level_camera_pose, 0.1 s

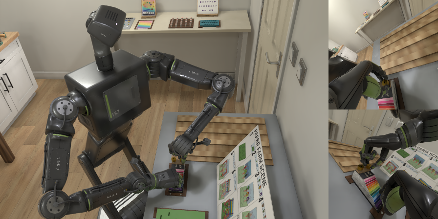R -30 1026 780, 28 92 29, 89 -36 28, 0, tips 21 44 80, 17 48 125, 6 44 74, -10 40 66, -22 38 60. L 8 999 882, 0 100 -1, 18 -1 -98, 12, tips 16 -33 124, 24 -60 125, 6 -61 125, -10 -40 62, -21 -39 56. Base. Camera 1069, -5 63 78, 100 7 0
R492757445528592529589464528000t500500500i500500500m500500500r500500500l500500500 L502750471500600499518499402012t500500500i500500500m500500500r500500500l500500500 B500500500

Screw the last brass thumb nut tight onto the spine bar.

L502750470501600499475499403000t501484495i498508497m500508496r500500498l500500498
